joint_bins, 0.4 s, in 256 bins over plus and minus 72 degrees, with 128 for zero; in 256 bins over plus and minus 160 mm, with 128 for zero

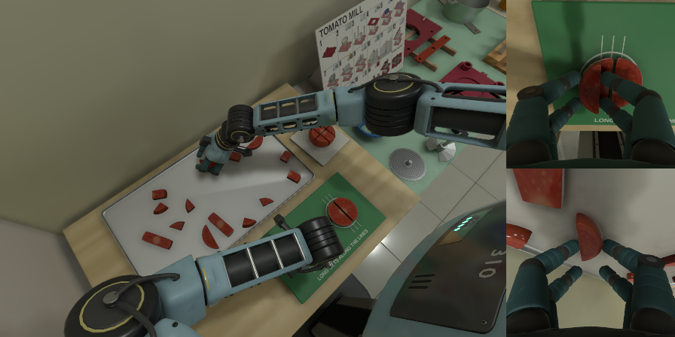R joints 61 -3 -90 43 -111 40 89, 588 86 880, 32 38 -87, -76 64 0, 23, tips 19 -19 131, 19 20 131, -19 19 131, -19 -19 131. L joints 70 28 -118 129 -129 74 21, 226 67 891, 0 0 -100, 0 -100 0, 21, tips 18 18 131, 19 -18 131, -19 -19 131, -19 19 131. Torso joints 824. Base. Camera 247 207 1554, 31 -29 -90, -64 -76 2

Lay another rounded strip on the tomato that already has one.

128 129 128 129 128 129 129 16 128 129 127 128 125 127 128 125 127 128 131 127 131 129 131 132 132 131 128 180 128 151 128 128 106 128 128 106 128 128 150 128 128 128 128 128
